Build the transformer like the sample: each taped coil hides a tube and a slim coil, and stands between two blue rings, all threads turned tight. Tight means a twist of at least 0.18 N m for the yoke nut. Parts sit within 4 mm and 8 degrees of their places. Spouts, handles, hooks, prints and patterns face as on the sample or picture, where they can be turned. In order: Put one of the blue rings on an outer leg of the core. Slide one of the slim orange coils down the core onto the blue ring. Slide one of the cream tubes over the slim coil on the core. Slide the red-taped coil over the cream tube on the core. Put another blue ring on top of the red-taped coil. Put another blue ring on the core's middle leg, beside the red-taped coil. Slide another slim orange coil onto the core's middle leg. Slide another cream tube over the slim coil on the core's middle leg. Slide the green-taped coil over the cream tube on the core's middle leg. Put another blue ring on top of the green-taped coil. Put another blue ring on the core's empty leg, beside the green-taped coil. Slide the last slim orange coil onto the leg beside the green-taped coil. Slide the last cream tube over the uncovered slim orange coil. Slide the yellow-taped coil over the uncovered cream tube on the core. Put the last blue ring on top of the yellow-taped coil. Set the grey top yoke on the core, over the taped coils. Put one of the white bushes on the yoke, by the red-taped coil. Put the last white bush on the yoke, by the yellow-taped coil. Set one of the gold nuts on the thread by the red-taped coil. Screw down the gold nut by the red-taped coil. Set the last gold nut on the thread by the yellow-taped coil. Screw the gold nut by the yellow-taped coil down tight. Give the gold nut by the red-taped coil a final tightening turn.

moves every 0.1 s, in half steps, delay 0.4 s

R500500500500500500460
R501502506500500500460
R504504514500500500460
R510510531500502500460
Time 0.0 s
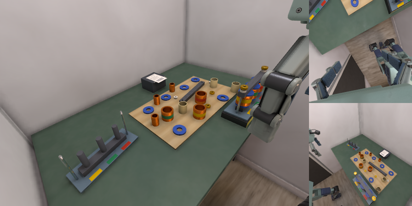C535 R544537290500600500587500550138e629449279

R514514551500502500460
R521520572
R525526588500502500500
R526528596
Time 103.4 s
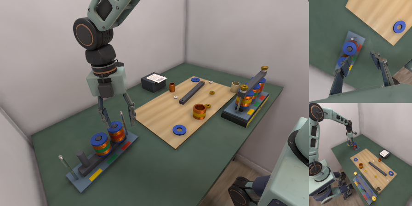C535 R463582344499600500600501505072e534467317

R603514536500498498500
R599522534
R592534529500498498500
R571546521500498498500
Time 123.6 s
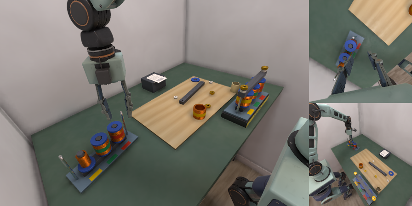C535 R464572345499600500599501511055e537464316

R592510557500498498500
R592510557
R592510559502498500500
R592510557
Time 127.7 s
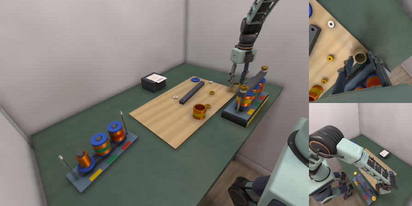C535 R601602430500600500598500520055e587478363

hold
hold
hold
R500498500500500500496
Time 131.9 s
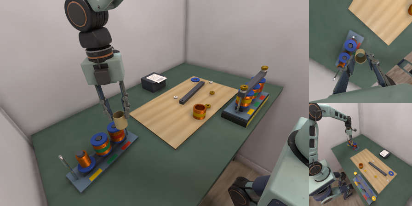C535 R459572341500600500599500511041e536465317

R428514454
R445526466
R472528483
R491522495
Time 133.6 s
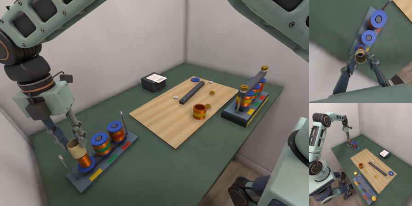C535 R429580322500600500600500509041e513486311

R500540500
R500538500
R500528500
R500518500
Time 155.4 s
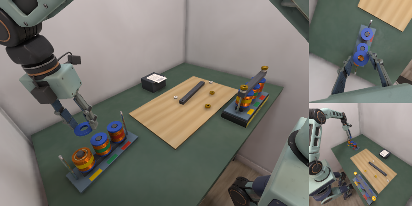C535 R435571330502599515600500491057e517479306

R502512502
hold
hold
R498500500
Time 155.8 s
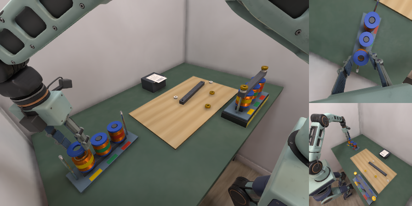C535 R429584323502599515599499490057e511488304

hold
hold
R500504500
R500508500
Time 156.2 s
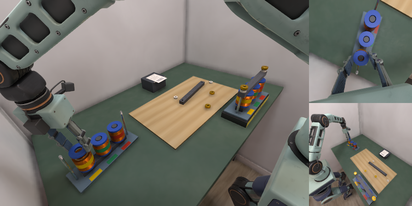C535 R429585323502599515600500490057e511488305

R500510500
R500510500
R500512500
R500512500
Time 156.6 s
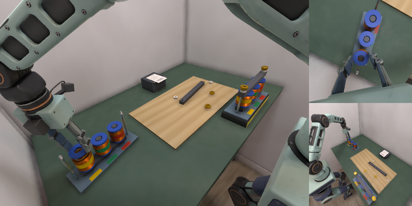C535 R429586323502599515600500490057e510488305

R500510500
R500508500
hold
hold
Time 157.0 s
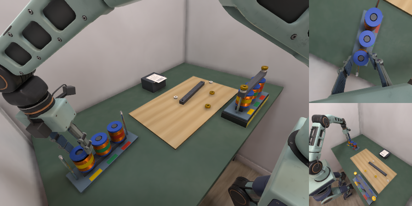C535 R429589323502599515600500490057e510489305

hold
hold
R500502500500500500512
hold
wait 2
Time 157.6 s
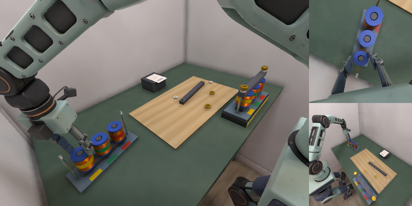C535 R429590323502599515600500490057e509489305

R500494500
R500484500
R502464502
R504444503
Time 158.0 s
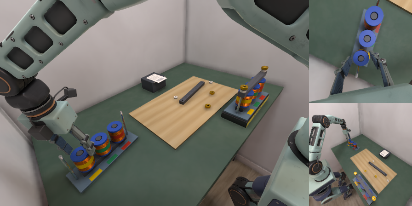C535 R429590323502599515600500490069e509489305

R516430516500502500500
R534424534498506500500
R555442554498508500472
R571472568498510500500
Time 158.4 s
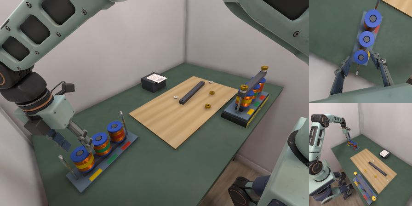C535 R429584323502599515600500490069e510488304

R578498575496512499500
R578510575496512499500
R580514577498512500500
R580512577498512500500
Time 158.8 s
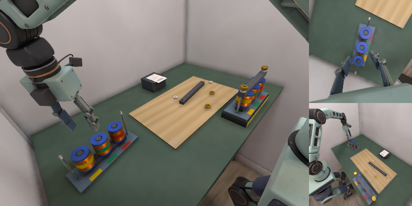C535 R439571332501599514599501486064e519478307

R580512577498512498500
R576514575496512499500
R578514577496512500500
R580512579498512500500
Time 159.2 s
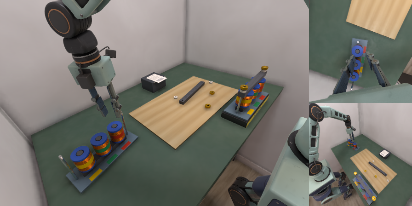C535 R456573349502599511597501477041e529469313

R580512577498512500500
R578514575498512500500
R580514577498512500500
R578512577498512500500
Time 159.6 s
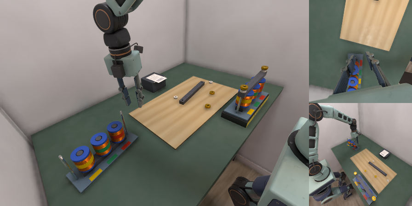C535 R474576366503600508595500468041e537465320

R578512577498512500500
R580514577498512500500e527506543
R578514575498510500500
R580514577498510502500
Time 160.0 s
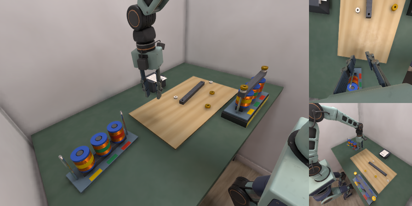C535 R491579383502600506591500459041e543464326

R578514577498512502500
R580512577498512500500
R578514577498512500500
R578514577498512502500
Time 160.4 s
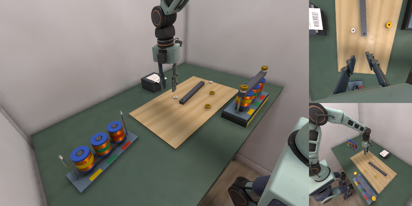C535 R509582400502600504588500452041e549465335

R576520575498512502500
R575530571500512500500
R562544559500510500500
R541554539500506502500
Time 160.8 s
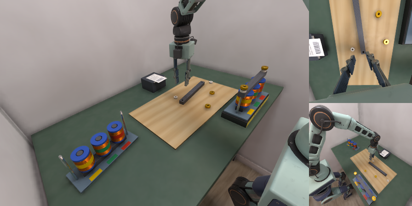C535 R526585417501600501583500444041e554469345

R523552521
R507538507
R500520500
R500508500
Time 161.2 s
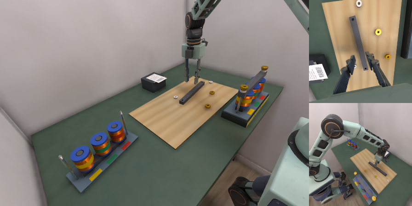C535 R541593431500600500578500437041e559477357

R500502500
hold
hold
R500508500
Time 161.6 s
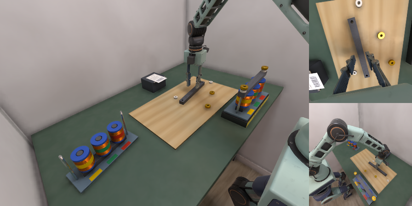C535 R543600433500600500578500437041e559482361

R500520500500502500500
R502534498
R502540498
R500534500
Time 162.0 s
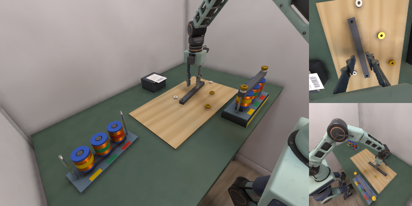C535 R543600433500600500578501437041e559482361

R500524500
R500510500500500500500
hold
hold
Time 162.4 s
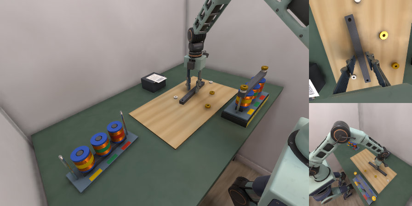C535 R543608432500600500577500436041e558485364

R500500500500500500475
hold
hold
hold
hold
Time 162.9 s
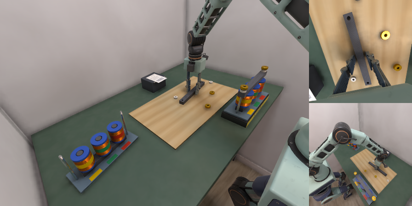C535 R543610433500600500577500436041e558486365

hold
R500498500
R500490500
R500476500
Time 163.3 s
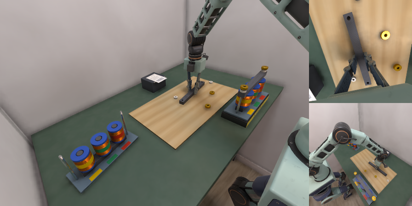C535 R543610433500600500577500436026e558486365

R498450500
R496428497
R482406484
R466404468
R445420448
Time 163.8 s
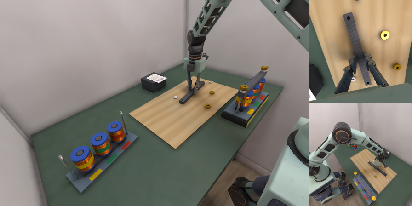C535 R543609432500600499577500436026e558485364

R434444436
R429464428500498500500
R426476424
R426480422498498500500
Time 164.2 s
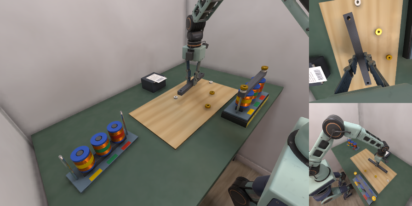C535 R539591429500600500577500436026e558476356

R422480425
R422480425
R424480425500498500500
R426480424e486490467
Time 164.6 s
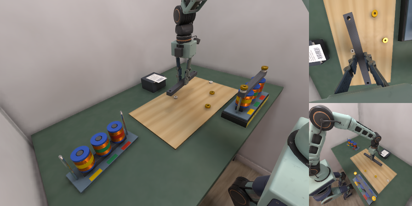C535 R524584414500600501577500437026e554468344

R424480425
R426480424
R424482421498498502500
R424480423
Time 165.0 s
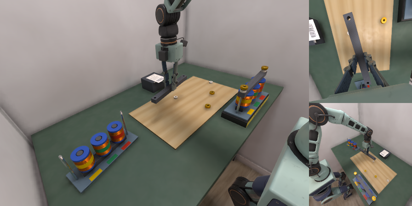C535 R507580397500600500578500437026e549465335

R424480425500498500500
R424480425
R424482425
R424480425500498502500
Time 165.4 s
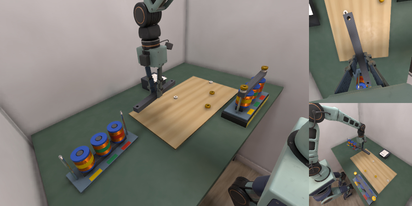C535 R490578380500600500578500438026e545464328

R426480424
R424480425500498502500
R424482425
R426484426
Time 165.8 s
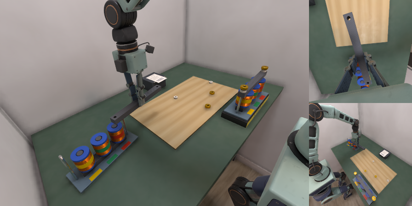C535 R473575363501600500579499438026e538465321

R433488430498498502500
R445494442
R459502459500498500500
R479508478
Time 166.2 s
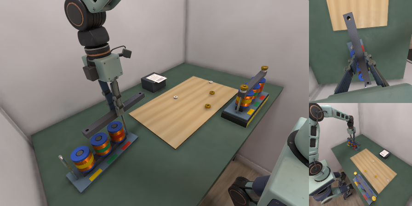C535 R456572347500600500579500439026e531469315

R495512495
R502504502
hold
hold
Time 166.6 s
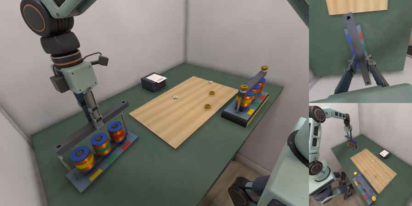C535 R443572334500600500580500440026e523474311

hold
hold
hold
R498494502
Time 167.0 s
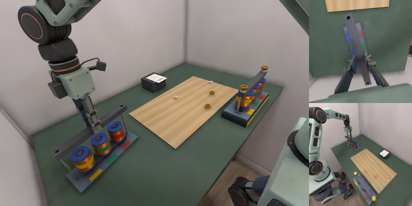C535 R442574333500600500580500440026e522475311

R493494507
R487498512
R485502512
R491506507
R498510502
R502510500
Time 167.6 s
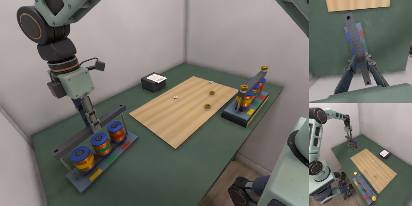C535 R441575334500600500580500440026e521476311

R502508500
R502508500
R502508500
R502506500
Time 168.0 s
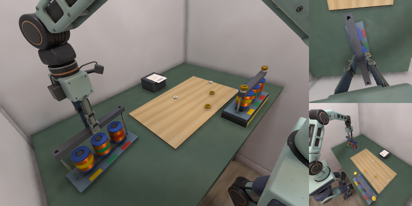C535 R439578336500600500580500440026e519479312

R500504500
hold
hold
hold
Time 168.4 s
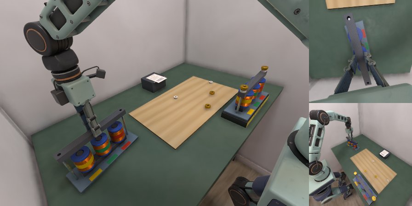C535 R439581336500600500580500440026e518480313

hold
hold
hold
R504492498
